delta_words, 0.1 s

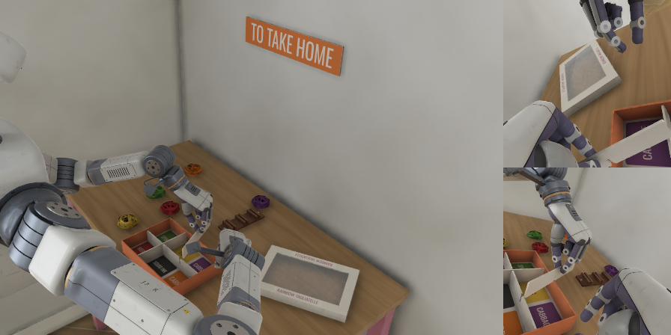R -56 776 859, -28 90 33, 9 -31 95, 6, tips 15 32 125, 15 62 125, 7 43 74, -10 40 66, -22 39 59. L -119 808 1018, 7 100 -2, -96 7 28, 0, tips 15 -39 124, 17 -53 126, 7 -44 64, -10 -42 58, -22 -41 53. Base. Camera 905, 2 51 86, 100 -3 0

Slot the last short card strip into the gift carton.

R right 0 tipaway 0 close 1t500500500i499500500m500500500r500500500l500500500 L left 17 down 1 near 28 cw 9t501493498i501507497m500500500r500501501l500500500 B500500500
